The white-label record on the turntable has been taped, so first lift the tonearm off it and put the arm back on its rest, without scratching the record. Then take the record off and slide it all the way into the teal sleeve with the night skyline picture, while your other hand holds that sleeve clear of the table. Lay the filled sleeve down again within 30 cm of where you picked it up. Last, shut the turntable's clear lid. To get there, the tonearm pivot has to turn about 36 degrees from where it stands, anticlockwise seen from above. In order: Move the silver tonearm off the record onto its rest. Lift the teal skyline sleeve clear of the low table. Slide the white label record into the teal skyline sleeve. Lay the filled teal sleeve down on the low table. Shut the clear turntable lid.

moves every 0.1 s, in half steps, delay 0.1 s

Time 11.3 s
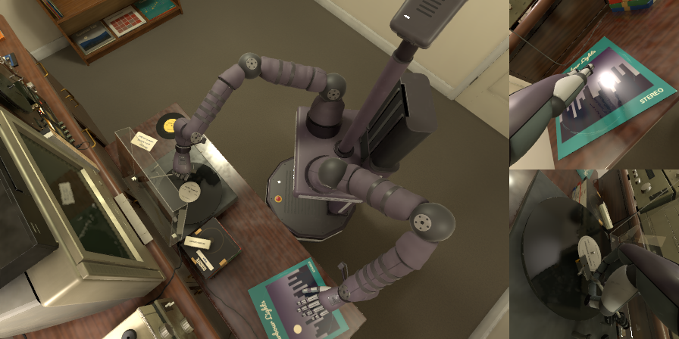C567 R411795367463593493519501402000t517534621i518546623m507536572r492533563l478533557e491709448 L568812240508600504590491542032t561382582i527341610m504329616r482338611l458364596e612676286

R487498554500474500500
R484498553500474500500
R480498553500476500500
R476498550499476498500
R474498551499476498500
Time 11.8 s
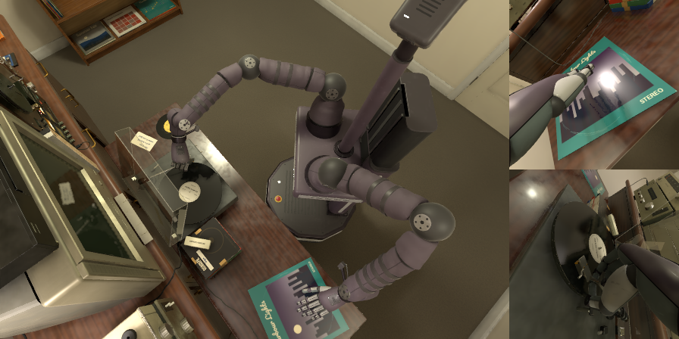C567 R407794378465593486537500407000t517534621i518546623m507536572r492533563l478533557e490717453 L568812240508600504590491542032t561382582i527341610m504329616r482338611l458364596e612676286

R475500546500476500500
R477504541500478500500i500499499
R483510530500482500500
R490516517
R497522508t501504498i501496497
